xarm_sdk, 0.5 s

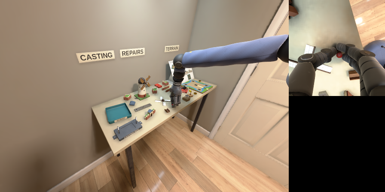R 803 -260 23, 1 -1 -100, -99 -17 -1, 5, tips 0 -12 177, 15 8 176, -15 24 178. Base. Head -1 31. Camera 146 -6 509, 85 -1 -53, -1 -100 0
arm.set_servo_cartesian([802.6, -259.9, 23.4, -179.7, -0.4, -80.4])
arm.set_gripper_position(28)
arm.move_thumb(0.0, -11.6, 177.0)
arm.move_index(15.2, 7.7, 176.5)
arm.move_middle(-15.2, 24.1, 178.4)
base.move(0.0, 0.0, 0.0)
head.move(-0.8, 31.5)

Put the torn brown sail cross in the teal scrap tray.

arm.set_servo_cartesian([802.2, -260.0, 49.7, -177.8, 0.9, -81.7])
arm.set_gripper_position(212)
arm.move_thumb(0.0, -30.1, 176.9)
arm.move_index(15.2, 27.7, 177.5)
arm.move_middle(-15.2, 32.1, 178.0)
